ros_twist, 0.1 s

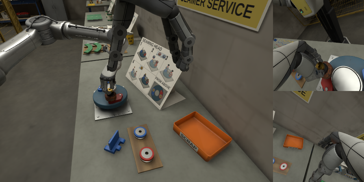R 601 116 1332, 0 0 -100, 100 0 0, 104, tips 9 -10 133, 25 112 135, 7 113 135, -11 113 131. L 474 492 1005, -1 1 -100, 48 88 0, 21, tips 15 -31 134, 26 -69 135, 6 -69 135, -11 -44 65. Camera 566 -138 1457, 5 80 -60, 100 -8 -2

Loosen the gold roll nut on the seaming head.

right_twist: {linear: {x: 0.001, y: -0.004, z: 0.000}, angular: {x: 0.00, y: 0.00, z: 0.00}}
right_gripper: {position: 0.104}
right_thumb: {thumb_x: 0.000, thumb_y: 0.000, thumb_z: 0.000}
right_index: {index_x: 0.000, index_y: 0.000, index_z: 0.000}
right_middle: {middle_x: 0.000, middle_y: 0.000, middle_z: 0.000}
right_ring: {ring_x: 0.000, ring_y: 0.000, ring_z: 0.000}
left_twist: {linear: {x: 0.000, y: 0.000, z: 0.000}, angular: {x: 0.01, y: 0.02, z: 2.11}}
left_gripper: {position: 0.007}
left_thumb: {thumb_x: 0.000, thumb_y: 0.000, thumb_z: 0.000}
left_index: {index_x: 0.000, index_y: 0.000, index_z: 0.000}
left_middle: {middle_x: 0.000, middle_y: 0.000, middle_z: 0.000}
left_ring: {ring_x: 0.000, ring_y: -0.001, ring_z: -0.010}
